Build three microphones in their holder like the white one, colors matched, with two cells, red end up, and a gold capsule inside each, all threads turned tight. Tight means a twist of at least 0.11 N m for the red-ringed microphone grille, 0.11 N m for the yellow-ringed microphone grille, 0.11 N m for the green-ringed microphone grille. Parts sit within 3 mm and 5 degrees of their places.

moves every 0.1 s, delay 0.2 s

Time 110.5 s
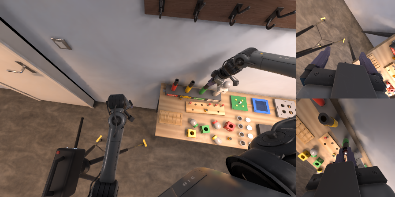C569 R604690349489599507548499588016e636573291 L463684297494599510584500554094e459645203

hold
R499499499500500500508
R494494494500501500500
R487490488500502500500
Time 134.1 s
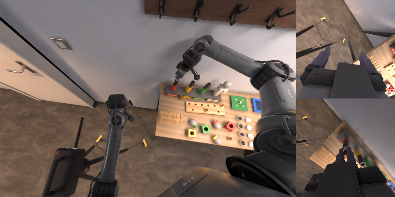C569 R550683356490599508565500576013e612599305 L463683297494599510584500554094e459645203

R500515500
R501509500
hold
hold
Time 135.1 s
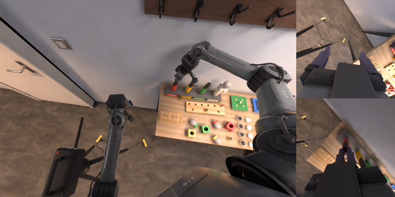C569 R550690356490599508565500576022e611601304 L463683297494599510584500554094e459645203

hold
R504496498500500500508
R511491494500501500500
R523491487500503500500
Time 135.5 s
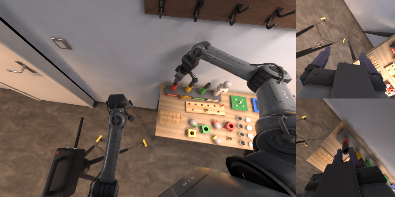C569 R550689356490599508565500576031e611601304 L462683297494599510584500554094e459645203

R536495479500504500500
R545499475500505500500
R547500474500505500500
R546500474500505501500
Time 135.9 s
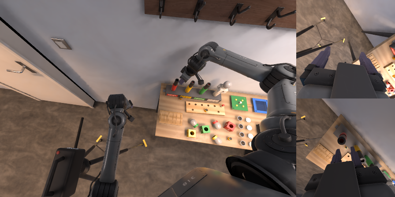C569 R563687349491599509568500573032e625592298 L463683297494599510584500554094e459645203

R547500474500505501500
R547500474500505500500
R546500474500505500500
R547501474500505501500
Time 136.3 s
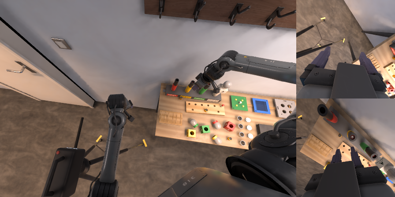C569 R584687337491599510574500567032e637571291 L463683297494599510584500554094e459645203

R548504476500505501500
R547510480501506500500
R547516483501506500500
R546523487500506501500
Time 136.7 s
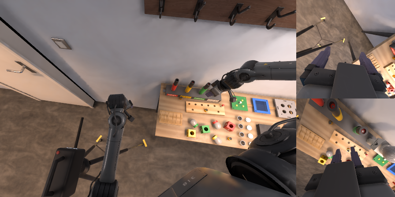C569 R605688326492599511579500561032e638555288 L463683297494599510584500554094e459645203

R544528492500506500500
R541533496500505500500
R538537500501505500500
R536538502501505500500
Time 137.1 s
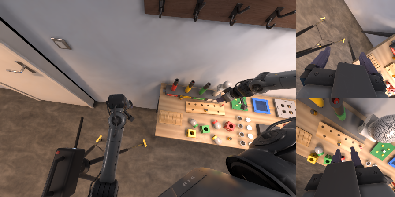C569 R625699322492599512585500553032e639561288 L463683297494599510584500554094e459645203

R534538502500505500500
R528533502500504500500
R517526501500503499500
R508517501
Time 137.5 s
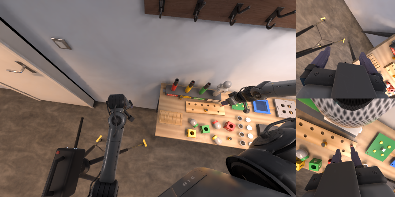C569 R641716323492599513588501547032e639578286 L463683297494599510584500554094e459645203

hold
R501501501501500500500
hold
hold
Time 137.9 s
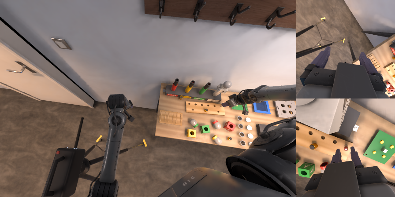C569 R644722323493599513589500545032e638583286 L463683297494599510584500554094e459645203

R500507500
R501515500
R499518499
R499515500
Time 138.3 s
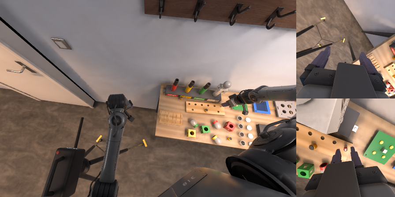C569 R645724323493599514589500545032e637586285 L463683297494599510584500554094e459645203

R500508501
hold
R501500500
R500500500500500500479
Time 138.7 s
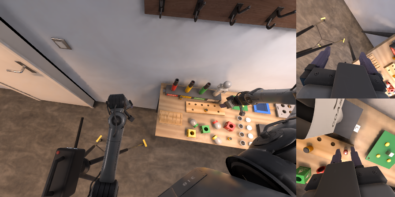C569 R645729323493599513589500545032e636591285 L462683297494599510584500554094e459645203

hold
R500500500
hold
hold
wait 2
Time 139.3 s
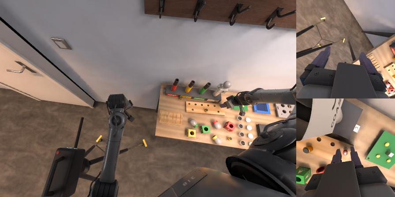C569 R645729323493599514589500545017e636591285 L463683297494599510584500554094e459645203

hold
R500500500500500500497
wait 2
R500488500
R497475500
R487466500500498500500
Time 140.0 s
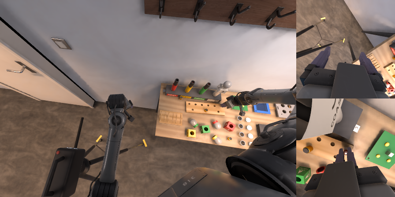C569 R644728323493599513589500545013e637589285 L462683297494599510584500554094e459645203

R474463498500496500500
R467462497500496500500
R465462498500495500500
R464464499499495500500
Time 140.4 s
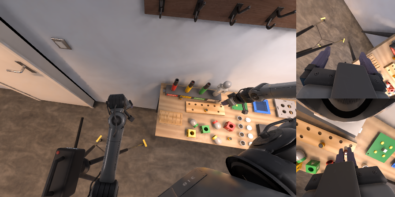C569 R635711322493599514587499549013e639571287 L462683297494599510584500554094e459645203

R462466502499495501500
R461468505500495501500
R459471509500494500500e500487498
R457477513499494500500e502498497
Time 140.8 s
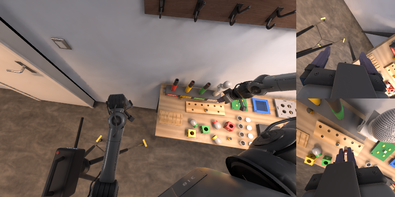C569 R618696323492599513583500556013e639557288 L463683297494599510584500554094e459645203

R455481517500495501500
R455486519500495500500
R456489523500495500500
R455491525500495500500
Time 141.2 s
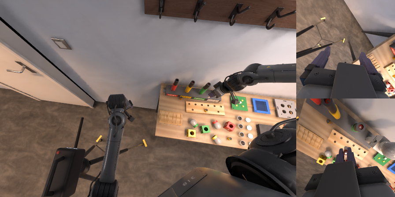C569 R598687329491599512578500563013e639560288 L463684297494599510584500554094e459645203

R456491525500495500500
R455491524500495500500
R456492524500495500500
R456492525500495500500
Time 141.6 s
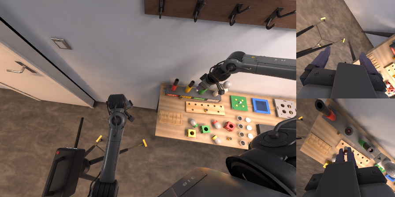C569 R578683340490599511573500569013e635576292 L463684297494599510584500554094e459645203

R456492525500495500500
R457492524500495500500
R462493521500496500500
R474497514500497499500
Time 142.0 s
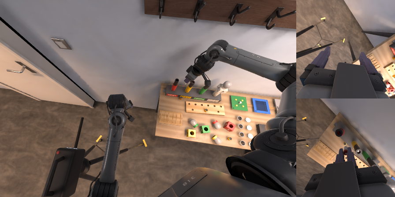C569 R558679351488599510567500574013e622593300 L462684297494599510584500554094e459645203

R486501508
R493503504
R497502502
hold
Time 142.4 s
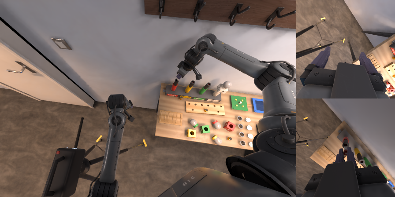C569 R550679356489599510565500576013e614597304 L463684297494599510584500554094e459645203

R500500500
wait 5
R500503500
R499506501499499498500e495499504
R499508501e494498505
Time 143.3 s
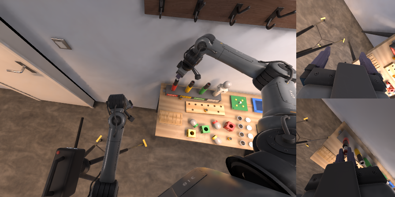C569 R550679356489599510565499576013e614598304 L463684297494599510584500554094e459645203

R499508501e498499502
R501512499e499502500
R500515500
R500516500
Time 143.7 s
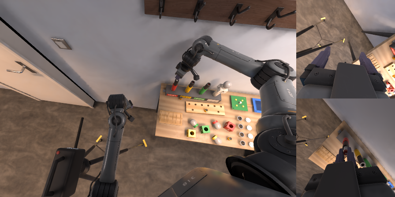C569 R550684356491599509564499577013e612598306 L463684297494599510584500554094e459645203

R500515500
R500509500
hold
hold
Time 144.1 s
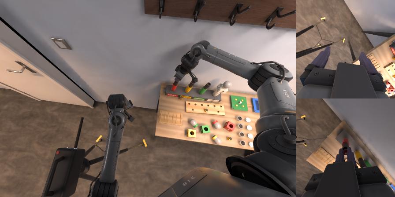C569 R550690356491599509564499577013e610600305 L463683297494599510584500554094e459645203

hold
R501500500500501500511
hold
R500500500
hold
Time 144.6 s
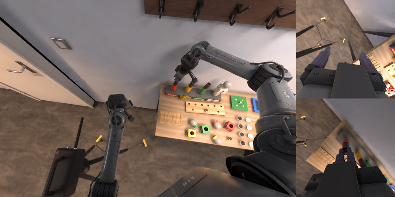C569 R550690356491599509565499576013e611600305 L463683297494599510584500554094e459645203

hold
hold
R503497496500498500540
R507493489500497500540
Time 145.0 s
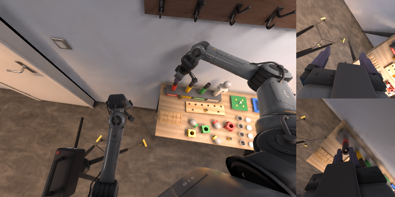C569 R550690356491599509565499576024e611600305 L463683297494599510584500554094e459645203

R515496478500494500536
R524504466500491501500
R529509458500489501500
R530510456500488500500
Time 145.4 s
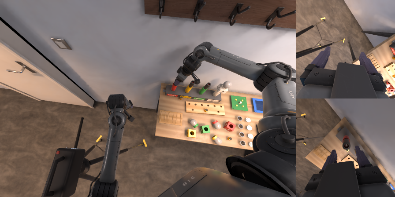C569 R555688349490599509559499581064e620595301 L462683297494599510584500554094e459645203

R529510457500488500500
R530510457500489501500
R530510456499489501500
R530509456499488500500
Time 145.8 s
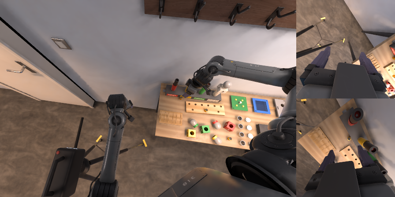C569 R568693329488599507544499590075e633583293 L462683297494599510584500554094e459645203

R529511457500488501500
R529514457500488501500
R529517458500488500500
R528520460500488500500
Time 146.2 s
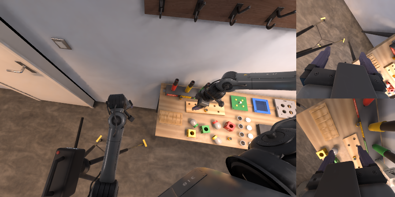C569 R582698310487599504527500596075e638571289 L463683297494599510584500554094e459645203

R527524461500488501500
R526528462500489501500
R524530464500489500500
R523531465500489500500
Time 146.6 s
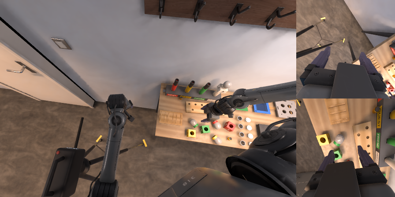C569 R595707292485599502508500600075e639572287 L463683297494599510584500554094e459645203

R519528472500491500500
R513523482500494500500
R506515492500497500500
R502506497
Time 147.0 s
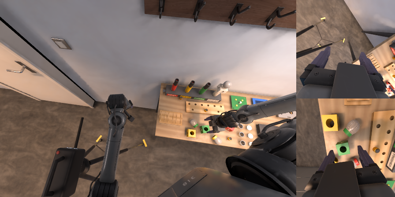C569 R604720279485599499493500600075e639581285 L463683297494599510584500554094e459645203

hold
hold
hold
R500508500
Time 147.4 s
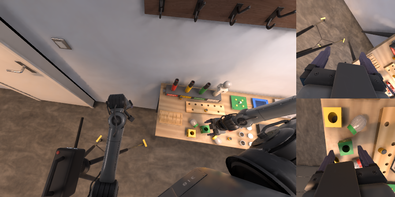C569 R605723277485599499492500600075e639582284 L463683297494599510584500554094e459645203

R500517500
R500520499
R500519500500501500500
R500517500
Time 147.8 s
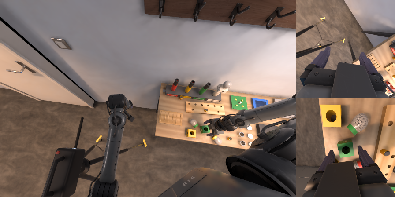C569 R605729277485599499492500600075e639588283 L462683297494599510584500554094e459645203

R499515500
R500509500
hold
hold
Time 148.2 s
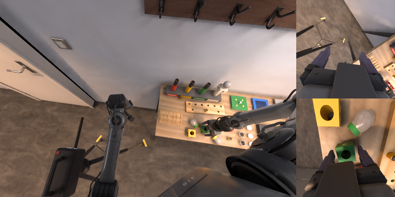C569 R605735277485599499493500600075e637594281 L462683297494599510584500554094e459645203

R500499500500500500474
hold
R500500500
hold
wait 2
